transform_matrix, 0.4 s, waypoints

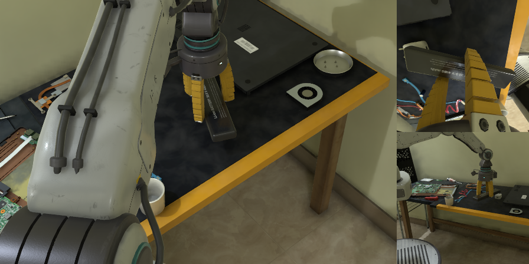R 600 -9 53, -1 0 -100, -62 -78 0, 64. Camera -100 -145 723, 67 15 -73, 15 -99 -7
matrix: 0.784 -0.620 -0.005 0.600 -0.620 -0.784 -0.001 -0.009 -0.004 0.004 -1.000 0.053; gripper: 0.064

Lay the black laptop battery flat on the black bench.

matrix: 0.432 -0.902 -0.002 0.599 -0.902 -0.432 -0.001 -0.045 0.000 0.002 -1.000 0.054; gripper: 0.054
